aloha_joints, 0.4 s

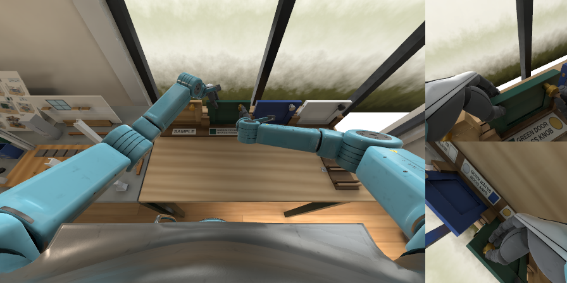R joints 62 29 -90 95 5 -69 -97, 595 -141 165, 100 1 1, 1 -10 -99, 16, tips 13 28 125, 23 59 125, 7 60 125. L joints 57 -1 -40 53 28 -55 42, 647 -18 167, -1 -42 -91, -100 0 1, 13, tips 14 -33 125, 23 -60 125, 6 -61 125. Torso joints 387. Base. Head 0 56. Camera 114 0 632, 56 0 -83, 0 -100 0
[1.000, -0.025, -0.700, 0.927, 0.490, -0.955, 0.727, 0.14, 0.014, -0.033, 0.125, 0.023, -0.060, 0.125, 0.006, -0.061, 0.125, 1.079, 0.501, -1.564, 1.655, 0.083, -1.209, -1.696, 0.17, 0.013, 0.028, 0.125, 0.023, 0.059, 0.125, 0.007, 0.060, 0.125, 0.387, 0.000, 0.000, 0.000, 0.000, 0.978]

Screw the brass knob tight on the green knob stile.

[1.000, -0.024, -0.700, 0.930, 0.490, -0.954, 0.728, 0.00, 0.020, -0.061, 0.113, 0.020, -0.042, 0.118, 0.005, -0.051, 0.121, 1.074, 0.499, -1.586, 1.692, 0.062, -1.279, -1.711, 0.38, 0.015, 0.021, 0.124, 0.023, 0.073, 0.126, 0.007, 0.073, 0.125, 0.388, 0.000, 0.000, 0.000, 0.000, 0.978]
